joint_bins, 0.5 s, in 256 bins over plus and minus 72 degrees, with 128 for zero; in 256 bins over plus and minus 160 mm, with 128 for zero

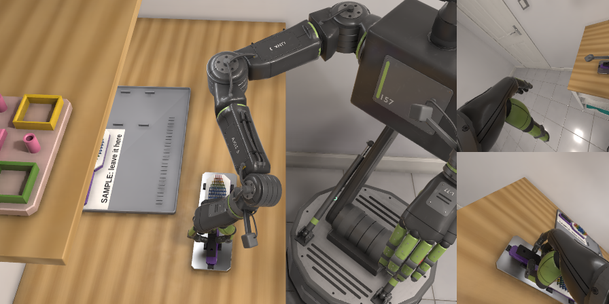R joints 85 24 -96 85 51 -95 112, 574 -151 34, 1 0 -100, 65 -76 0, 7, tips 18 31 106, 19 62 108, 7 45 62, -10 43 56, -22 42 51. L joints 117 49 -76 106 86 -98 56, 463 201 351, 0 0 -100, -100 0 0, 96, tips 15 12 123, 21 -106 124, 4 -106 125, -13 -107 122, -28 -104 102. Torso joints 344. Base. Camera 938 279 1087, -43 -44 -79, -70 71 -1

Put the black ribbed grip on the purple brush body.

126 127 128 127 127 129 129 0 128 128 128 128 128 128 128 128 128 128 128 128 128 128 128 128 128 128 128 128 128 128 255 128 128 128 128 128 128 128 128 128 128 128 128 128 128 128 128 128 128 128
